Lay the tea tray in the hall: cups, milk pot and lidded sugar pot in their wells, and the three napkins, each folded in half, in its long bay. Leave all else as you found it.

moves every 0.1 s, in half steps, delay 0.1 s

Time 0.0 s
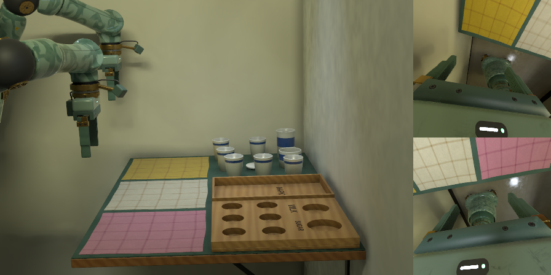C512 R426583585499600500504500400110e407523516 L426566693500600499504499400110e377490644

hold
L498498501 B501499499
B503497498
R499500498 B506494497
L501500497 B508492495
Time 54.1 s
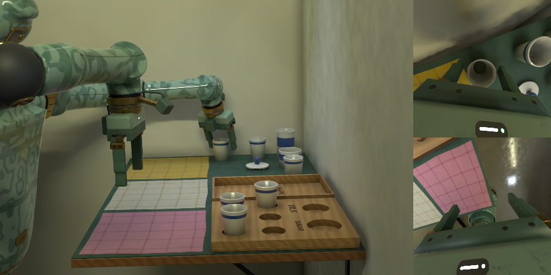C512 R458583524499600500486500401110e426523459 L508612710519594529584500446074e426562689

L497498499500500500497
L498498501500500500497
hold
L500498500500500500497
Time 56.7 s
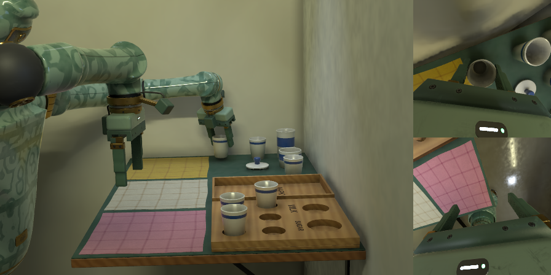C512 R458583524499600500486500401110e426523459 L508608710518594528584500446053e426560689

L500452460500510500497
L500462440500514500500
L501478426500518500500
L502490419500522500497
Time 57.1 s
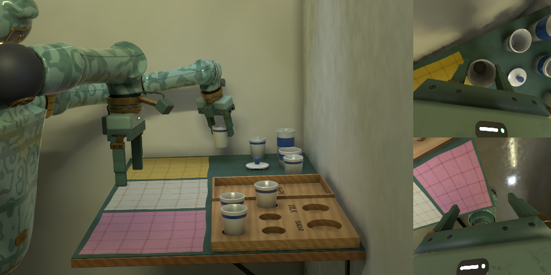C512 R458583524499600500486500401110e426523459 L508599700521594527579500439053e425559689

L502496414500524500500
L502498414498526501500
L502500414498528501500
L502500414500530500500
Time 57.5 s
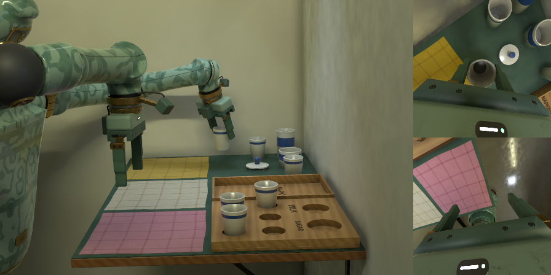C512 R458583524499600500486500401110e426523459 L509598684525594523568500427053e426559689

L502498412500532500500
L502496414500532500500
L502498414500532500500
L501498415500532500500
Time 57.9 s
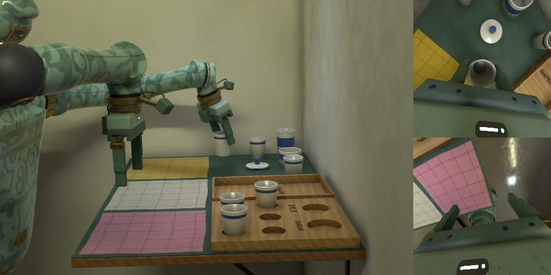C512 R458583524499600500486500401110e426523459 L510598662530594516547500412053e431561685

L501498415498534501500
L502496414498534501500e524498481
L502498412500534500500e527500478
L500498413500534500500
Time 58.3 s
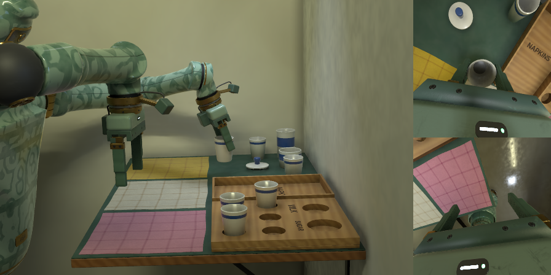C512 R458583524499600500486500401110e426523459 L511598643533594508523500403053e437561681

L501498415500534500500
L502498414499534498500
L502498412499532498500
L500498413500532500500
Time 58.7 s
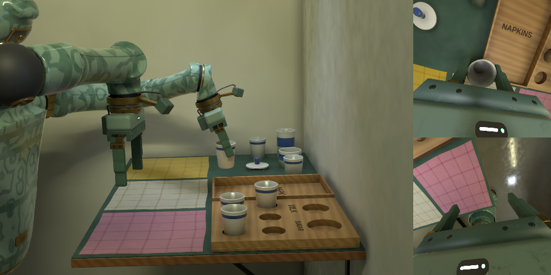C512 R458583524499600500486500401110e426523459 L511598627534594500500500400053e442563676

L500498413500532500497
L499498416500530500500
L498496414500528500497
L500496413500526500497
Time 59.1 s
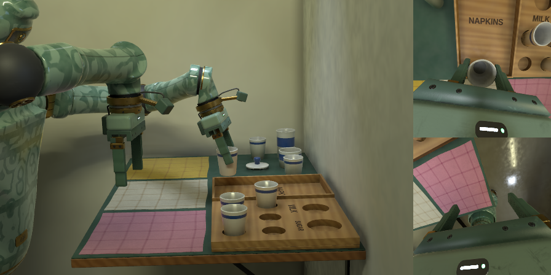C512 R458583524499600500486500401110e426523459 L511598608533594492477500403053e449564666

L501498415499524498497
L499498416499522498497
L500498418500520500497
L500502422500518500497
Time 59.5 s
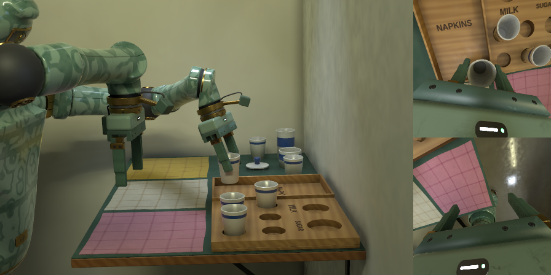C512 R458583524499600500486500401110e426523459 L512598587531594486458500409053e457565651

L500508431499514498497
L499514447499506498497
L499520461500502500497
L500520478500500500497
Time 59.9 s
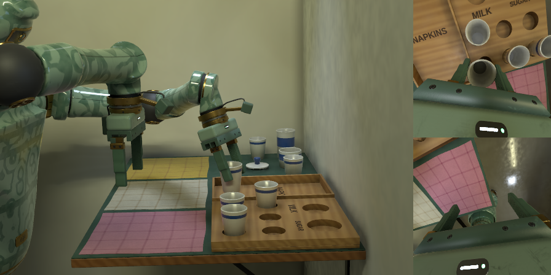C512 R458583524499600500486500401110e426523459 L512601573530594483451500413053e460567642

L500516491497500499497
L499508498497500499497
L498500501500500500500
L498498501
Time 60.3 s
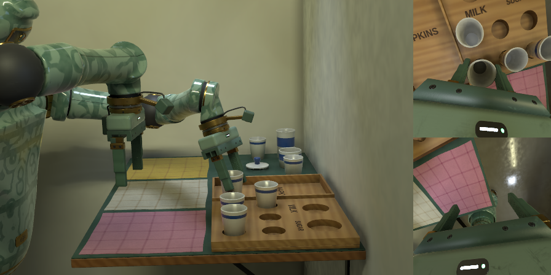C512 R458583524499600500486500401110e426523459 L512604571530594483450500413053e460568641

L498498501500500500497
L498500501500500500497
L497502499500500500497
L496506497500500500497
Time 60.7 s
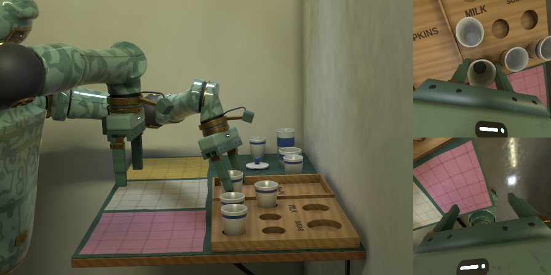C512 R458583524499600500486500401110e426523459 L512604571529594483450500413053e460569641

L496508497500500500497
L497510499500500500497
L497510499500500500497
L497510499500500500497
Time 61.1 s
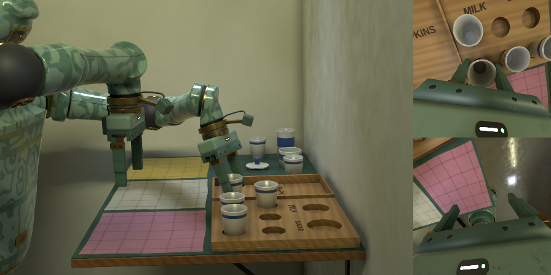C512 R458583524499600500486500401110e426523459 L512607571529594483450500413053e460570641

L498508501500500500497
L498508501500500500497
L498508501499500498497
L500506500499500498497
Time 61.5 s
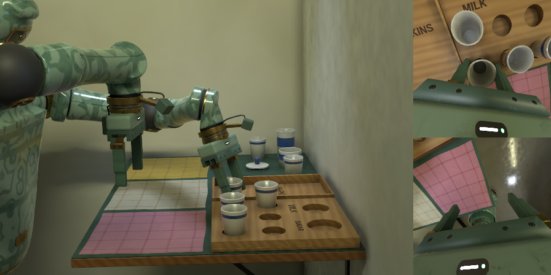C512 R458583524499600500486500401110e426523459 L511609571530594483450500413053e459571641

L500504500500500500497
L497504499500500500497
L497504499500500500497
L498502501500500500497
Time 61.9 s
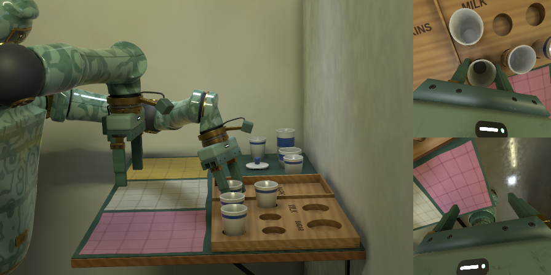C512 R458583524499600500486500401110e426523459 L511610571530594483450500413053e459572641

L500502500500500500497
L500500500500500500497
L498500501500500500497
L498500501500500500497
L498500501500500500497
hold
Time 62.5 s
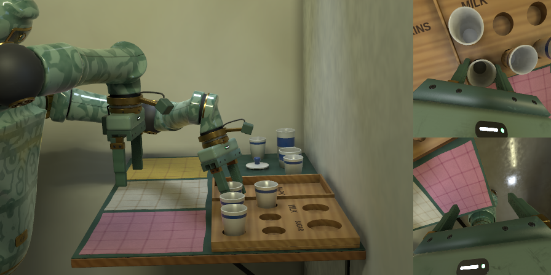C512 R458583524499600500486500401110e426523459 L512611571530594483450500413053e459572641

L500500500500500500497
L500500500500500500497
L500500500502500499517
hold
L498500501500500500500
L498498501
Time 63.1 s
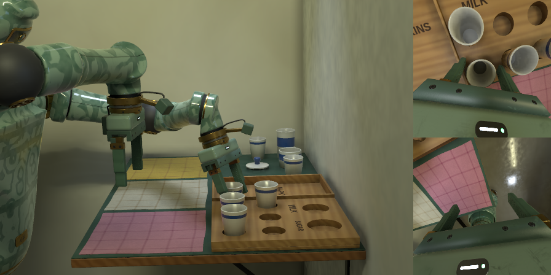C512 R458583524499600500486500401110e426523459 L512611571530594483450500413070e459572641

hold
hold
L497488499
L494476501
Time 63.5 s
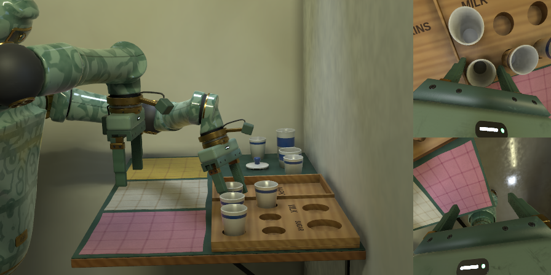C512 R458583524499600500486500401110e426523459 L511610571530594483450500413070e459572641

L491460504
L489448510500498500500
L489440528500492500500
L492442551500486500504
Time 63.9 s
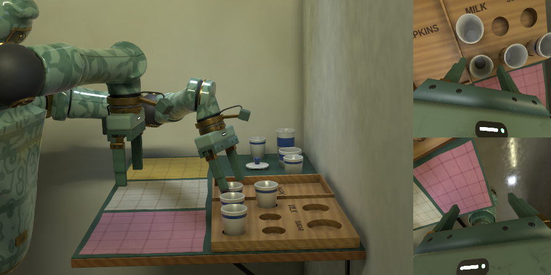C512 R458583524499600500486500401110e426523459 L510601573530594483452500413070e460568642

L500460573500482500500e485482552
L506482590500478500500
L510496598498474501500
L511500599500470500500
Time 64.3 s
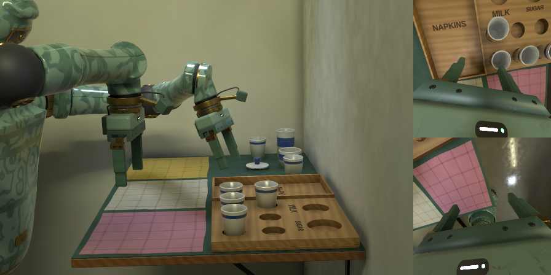C512 R458583524499600500486500401110e426524459 L511594592533594488468499405074e455563657

L511502599501468502500
L511502599501468502500
L511502599500468500500
L510502598500468500500
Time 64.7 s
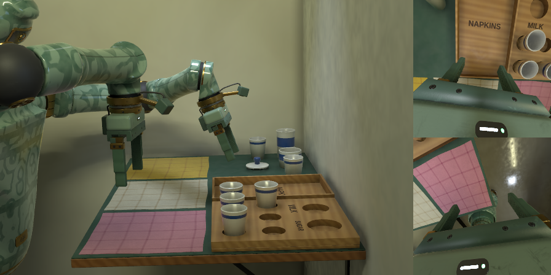C512 R458583524499600500486500401110e426524459 L513595611534594495488499401074e450562665

L510500598500470500500
L510500598502472499500
L509502596502476499500
L507502588500482500500
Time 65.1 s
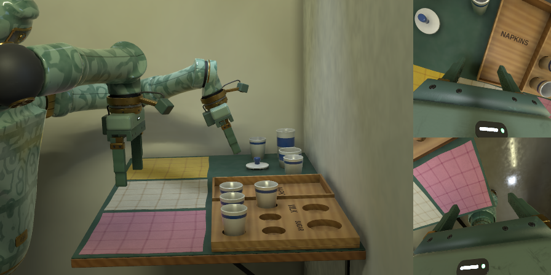C512 R458583524499600500486500401110e426524459 L515596632534594503510500401074e443561675

L507500574500488500500
L507500564500492500500
L504500545
L502500526502498499500
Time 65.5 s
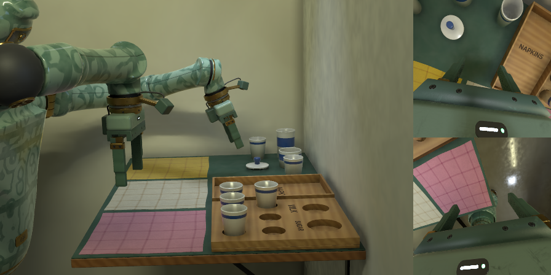C512 R458583524499600500486500401110e426524459 L517596649534594505518499402074e437561681

L500498513
hold
hold
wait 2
B503501499
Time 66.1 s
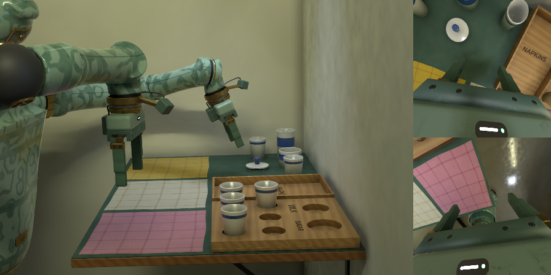C512 R458583524499600500486500401110e426523459 L517596650534594507519500402074e437561681

B506502498
B510502497
B513503496
B515503495
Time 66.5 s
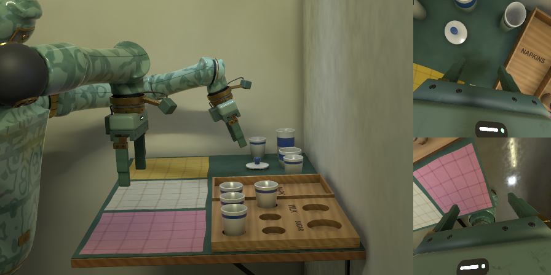C512 R460583524499600500485500401110e428524459 L520596650534594506519500402074e440561681

B517504494
B519505494
B520505493
B521505493
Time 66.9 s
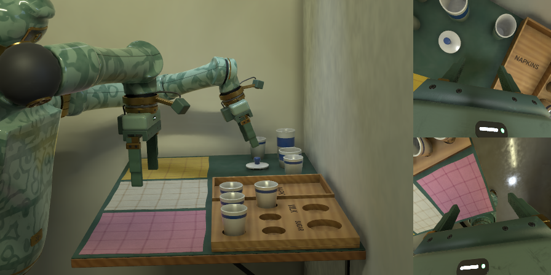C512 R468583522499600500484500401110e435523458 L530596647534594506517500401074e452561680

B521505493
B521505493
B520505493
B518504494
